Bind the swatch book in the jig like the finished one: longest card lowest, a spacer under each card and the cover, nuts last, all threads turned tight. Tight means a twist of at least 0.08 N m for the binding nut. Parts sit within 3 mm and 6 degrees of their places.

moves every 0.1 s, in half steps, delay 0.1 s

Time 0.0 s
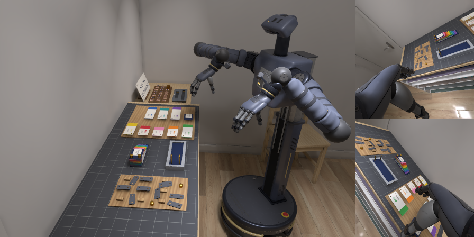C529 R537638584500600500405500469096t515488623i521606624m504606625r487607622l472604602e538599669 L572629478500600500595500531096t515512623i521394624m504394625r487393622l472396602e656630469

hold
R500496500 L500496500
R500486500e500486500 L500486500e500486500
R500472500e500472500 L500472500e502470501
R502460501e500460500 L502460501e502460501
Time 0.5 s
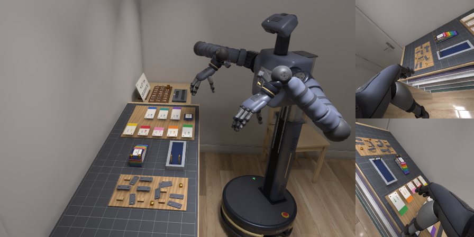C529 R537636584500600500405500469096t515488623i521606624m504606625r487607622l472604602e538597669 L572627478500600500595500531096t515512623i521394624m504394625r487393622l472396602e656628469

R501452503e500456500 L501452503e496456501
R499446502e502452501 L499446502e492454499
R500452500e500456500 L500452500e494458500
R500460500e500458500 L500460500e500460500
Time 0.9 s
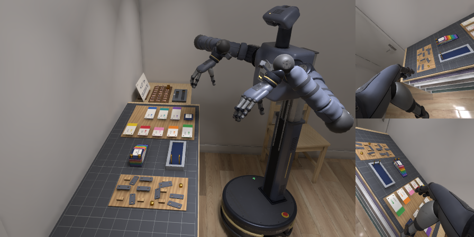C529 R537625584500600500405500469096t515488623i521606624m504606625r487607622l472604602e538588669 L572616478500600500595500531096t515512623i521394624m504394625r487393622l472396602e655619469

R500462500e500460500 L500462500e502460501
R500458500e500458500 L500458500e500458500
R500458500e500458500 L500458500e500456500
R500460500e500460500 L499458502e500458500
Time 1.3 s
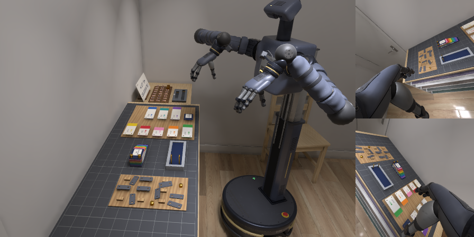C529 R537616584500600500405500469096t515488623i521606624m504606625r487607622l472604602e538578669 L572607478500600500595500531096t515512623i521394624m504394625r487393622l472396602e655610469

R500460500e500460500 L499460502e500460500
R500460500e500460500 L500460500e502460501
R502462501e500460500 L500462500e504458501
R502468501e499462502 L502466501e508458501
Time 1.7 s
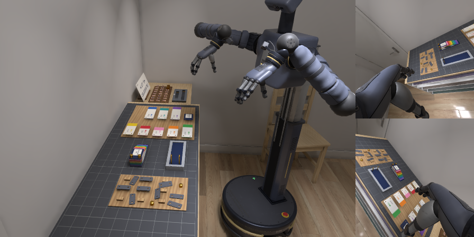C529 R537607584500600500405500469096t515488623i521606624m504606625r487607622l472604602e538569669 L572598478500600500595500531096t515512623i521394624m504394625r487393622l472396602e655601469

R499478502e499474502 L502478501e508470501
hold
hold
hold
